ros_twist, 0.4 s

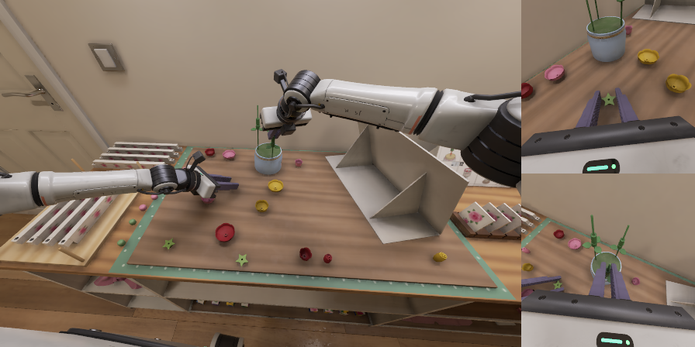R 684 47 194, 59 25 -77, 39 -92 0, 12. L 586 191 29, 62 -46 -64, -60 -80 0, 35. Base. Camera 151 12 518, 71 11 -69, 15 -99 0

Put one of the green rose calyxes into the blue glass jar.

right_twist: {linear: {x: 0.000, y: 0.000, z: -0.007}, angular: {x: 0.00, y: 0.00, z: 0.00}}
right_gripper: {position: 0.027}
left_twist: {linear: {x: 0.000, y: 0.000, z: 0.000}, angular: {x: 0.00, y: 0.00, z: 0.00}}
left_gripper: {position: 0.030}
cmd_vel: {linear: {x: 0.000, y: 0.000}, angular: {z: 0.000}}
